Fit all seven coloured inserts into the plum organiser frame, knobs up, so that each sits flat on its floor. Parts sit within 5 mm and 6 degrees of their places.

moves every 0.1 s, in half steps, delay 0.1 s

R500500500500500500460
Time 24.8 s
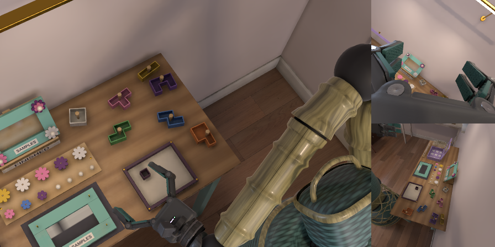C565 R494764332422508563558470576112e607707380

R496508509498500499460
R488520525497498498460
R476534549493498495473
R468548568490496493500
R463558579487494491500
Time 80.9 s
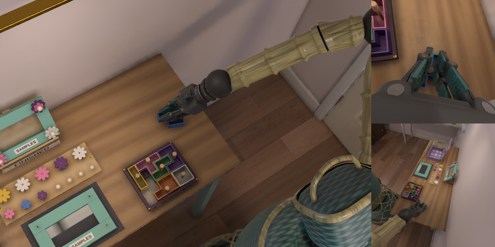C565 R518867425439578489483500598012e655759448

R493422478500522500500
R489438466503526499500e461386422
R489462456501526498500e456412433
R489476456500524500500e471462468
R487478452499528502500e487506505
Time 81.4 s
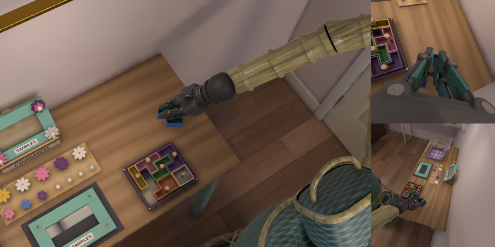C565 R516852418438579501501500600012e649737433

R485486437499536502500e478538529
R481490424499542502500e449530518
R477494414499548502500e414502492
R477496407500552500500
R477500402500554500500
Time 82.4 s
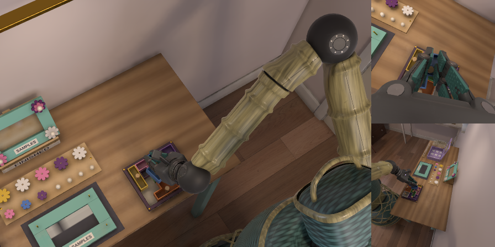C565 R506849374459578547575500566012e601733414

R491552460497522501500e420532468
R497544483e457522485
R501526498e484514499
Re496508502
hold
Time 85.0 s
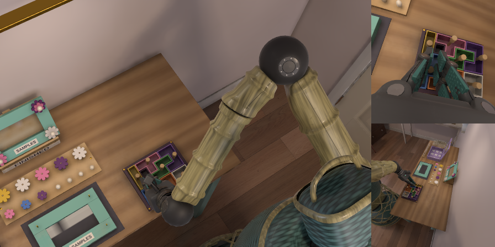C565 R505868365468579553585500552012e578744407

hold
hold
hold
hold
R500480500
R503456499500498500500
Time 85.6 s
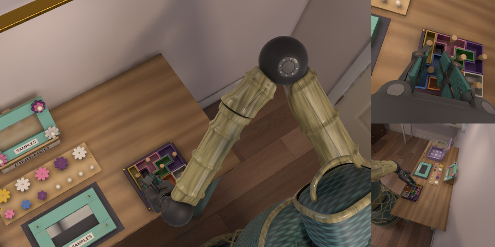C565 R505868364469579553586499551026e578744407

R509428497500486500500
R518410495500474500540
R538408490500464500540
R556414485500456500540
R569424484500456500540
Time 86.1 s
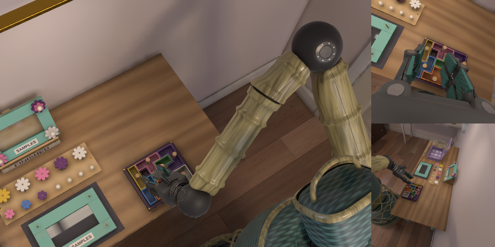C565 R511847363458579545573499569058e595734411

R572438484500462500540
R559454485500470500531
R540468488500480500500
R519484494
R506496499
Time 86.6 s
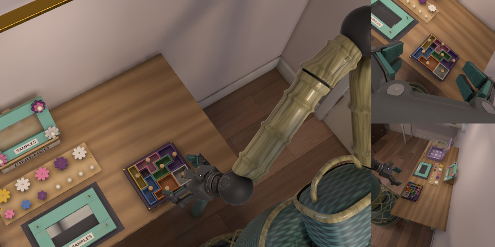C565 R526833359446578532550500586112e624728420

hold
hold
hold
hold
hold
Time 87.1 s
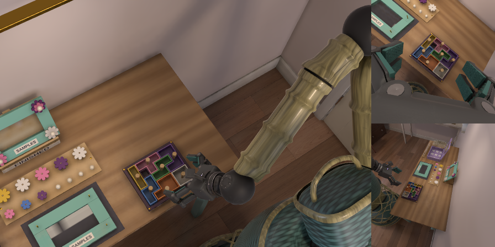C565 R526833359447578532551500586112e625728420

hold
hold
hold
hold
hold
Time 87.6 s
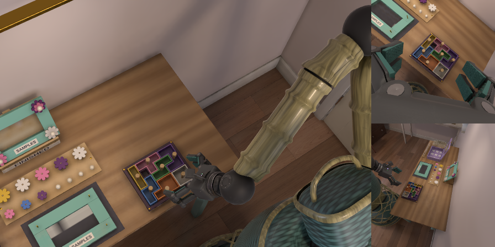C565 R526833359447578532551500586112e625728420

done
